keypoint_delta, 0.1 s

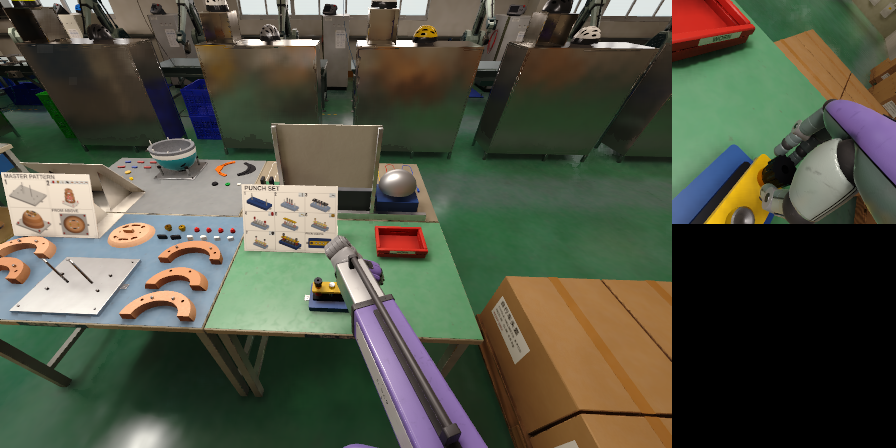R 116 782 580, 0 100 -1, 99 0 13, 31, tips 17 25 122, 22 71 123, 3 71 124, -12 64 120, -28 67 108. Base. Camera 894, 0 66 75, 100 0 0

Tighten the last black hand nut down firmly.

R499499498504500470498500534t499494500i499504500m501506499r500511500l500510499 B500500500
